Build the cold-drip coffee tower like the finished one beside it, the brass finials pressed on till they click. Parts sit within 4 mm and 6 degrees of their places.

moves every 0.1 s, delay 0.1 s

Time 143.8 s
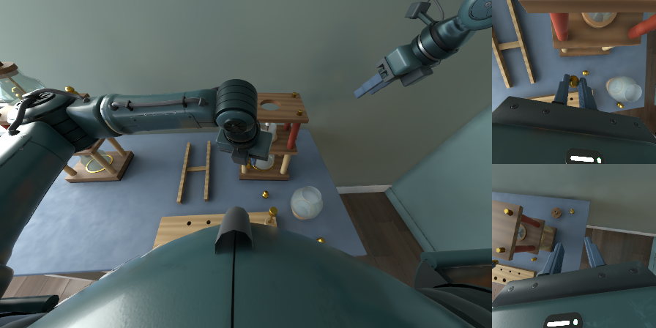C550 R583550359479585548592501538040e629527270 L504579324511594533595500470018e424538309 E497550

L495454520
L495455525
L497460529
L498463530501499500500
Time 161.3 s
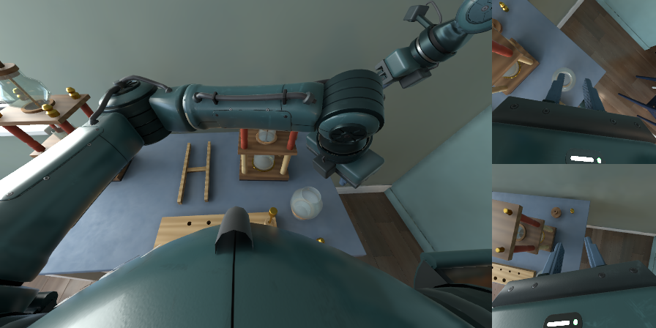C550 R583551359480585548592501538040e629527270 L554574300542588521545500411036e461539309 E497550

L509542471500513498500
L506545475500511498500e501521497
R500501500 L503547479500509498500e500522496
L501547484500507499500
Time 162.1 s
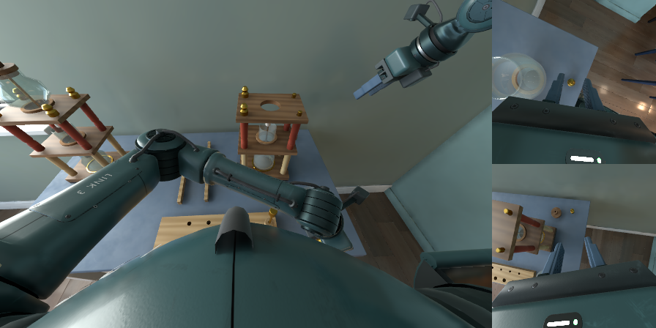C550 R583551359480585548592500538040e629527270 L558612283549587511523499403036e462560305 E497550

L500515500
L500508500
L500503500
hold
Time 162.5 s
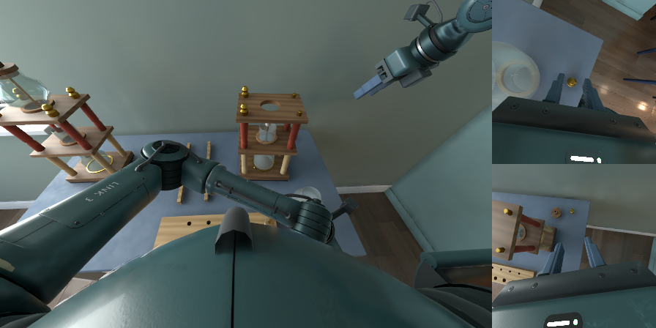C550 R583551359480585548592500538040e629527270 L558618283549587511522499403036e462562304 E497550

hold
L500511500
L500520500
L500517500
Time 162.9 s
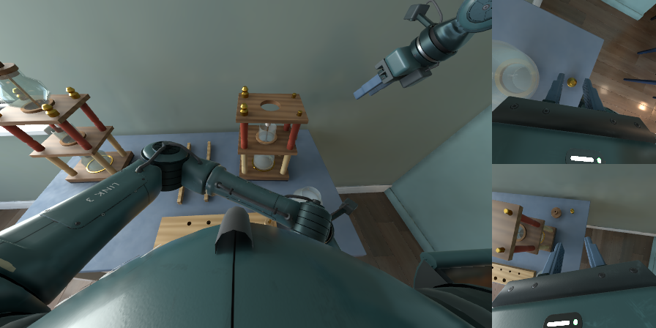C550 R583551359480585548592500538040e629527270 L558620283549587511522499403036e462563304 E497550

L500509500e500502499
Le500500500
L500501500
hold
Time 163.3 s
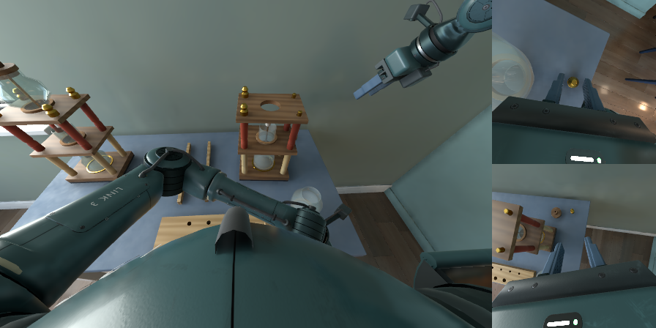C550 R583551359480585548592500538040e629527270 L558625283549587511523499403036e462565303 E497550

hold
L500500500500500500477
hold
hold
hold
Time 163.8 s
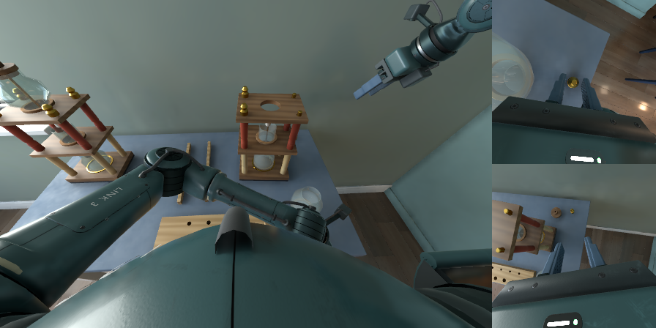C550 R583551359480585548592500538040e629527270 L558625283549587511523499403026e462565303 E497550

hold
hold
L500494500
L500485500
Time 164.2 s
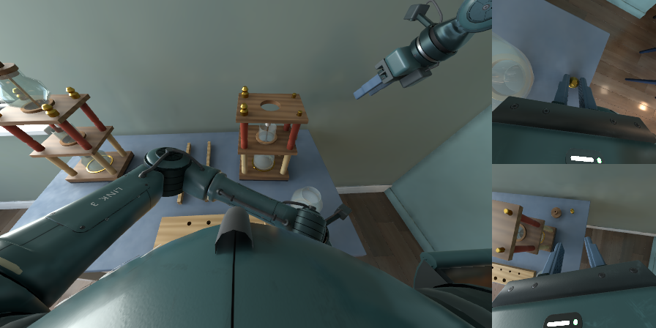C550 R583551359480585548592500538040e629527270 L558624283549587511522499403018e462565303 E497550

L499474502
L499464504e499479508
L498456508e497474510
L496453514500499500500e493473510
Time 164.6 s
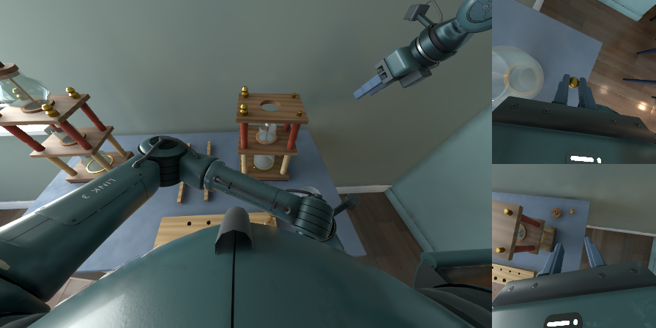C550 R583551359480585548592500538040e629527270 L557610285549587511522499403018e461557306 E497550

L494453520500498500500e490473509
L493454526500496500500
L492457531500494500500
L491460534500492500500
